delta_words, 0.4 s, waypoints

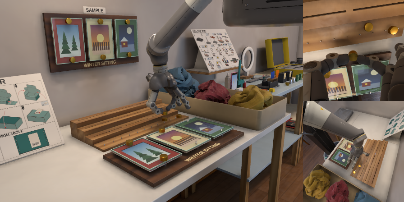R 48 321 1056, 8 99 6, 82 -10 56, 17, tips 0 -22 158, 30 106 171, 0 18 160, -30 105 171. Camera 401, -1 25 97, 100 3 0

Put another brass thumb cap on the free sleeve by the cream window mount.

R right 35 up 3 near 90 cw 8 close 15t500503499i500497501m500495498r500498501
